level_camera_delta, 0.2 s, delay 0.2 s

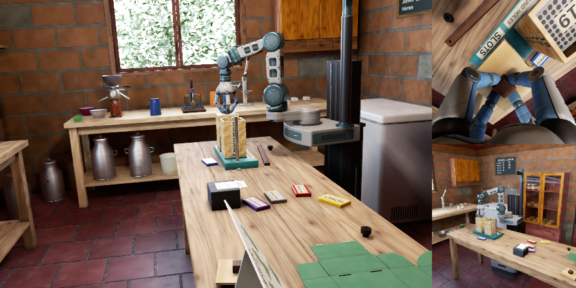R 44 308 2154, -1 100 0, -99 -1 -13, 25, tips 0 -22 156, 23 0 156, 0 22 156, -21 0 156. Base. Camera 567, -1 22 97, 100 5 0

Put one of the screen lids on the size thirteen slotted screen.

R500496500500499500512t500492500i508500500m500509500r491500500 B500500500
